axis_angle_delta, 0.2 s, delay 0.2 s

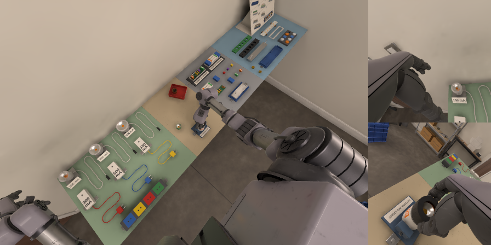R 346 -372 100, 0 -1 -100, -25 97 -1, 49, tips 15 14 124, 23 78 125, 5 76 125, -12 43 56, -28 40 50. L 589 419 362, 19 -3 -98, -88 -46 -15, 96, tips 15 12 123, 26 -105 124, 5 -106 125, -16 -106 122, -40 -102 103. Base. Camera 198 -41 998, 24 -27 -93, -74 -67 0

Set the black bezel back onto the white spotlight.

right position: -0.1 0.0 -0.2; rotation: 0.00 -0.01 -1.00 53.9; gripper: 3.4; thumb: 0.3 3.4 -0.8; index: -0.1 -1.6 -0.3; middle: 0.0 -1.5 -0.4; ring: 0.0 0.0 0.0; little: 0.0 0.0 0.0
left position: 0.0 0.0 0.0; rotation: 0.95 0.05 0.30 0.1
base: 0.0 0.0 0.0
